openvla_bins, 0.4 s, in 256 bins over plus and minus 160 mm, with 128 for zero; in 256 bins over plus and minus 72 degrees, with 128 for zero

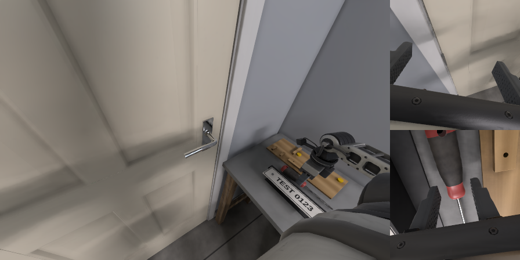R 434 195 578, 0 75 66, 85 -35 40, 42. L -480 104 -61, -23 -13 96, 96 16 25, 110. Base. Head -26 41. Camera 1365, 0 -75 -66

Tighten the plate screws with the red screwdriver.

128 142 140 128 128 128 97 128 128 128 128 128 128 255 128 128 128 128 128
